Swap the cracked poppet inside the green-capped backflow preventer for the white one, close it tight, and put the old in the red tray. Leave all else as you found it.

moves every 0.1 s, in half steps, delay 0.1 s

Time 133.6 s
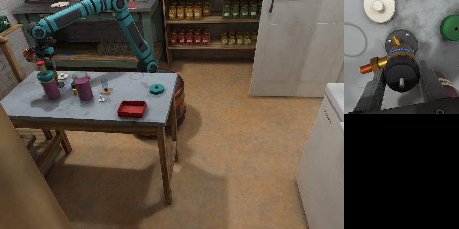C539 R299689615500600500597500478047

R502498500500558500500
R502498500500598500500
R503496503500622500500
R503496503500630500500
R503496503500632500500
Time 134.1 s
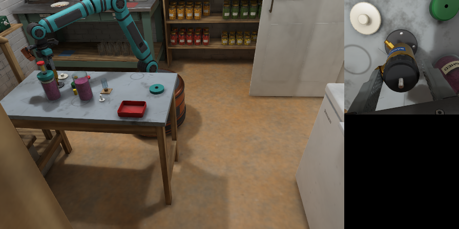C539 R299689615501600500570500429058

R501496502500632500500
R501496502502634500500
R502496500502634500500
R502496500502632500500
R502496500500632500500
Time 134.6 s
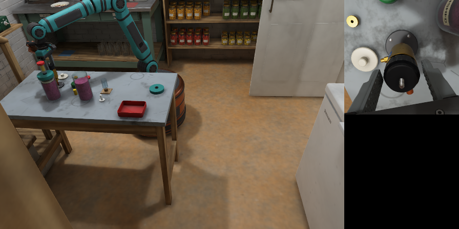C539 R299689615500600500475500403058

R501498502500632500500
R501498502500632500500
R501498502502632500500
R502496500502632500500
R502496500500630500500
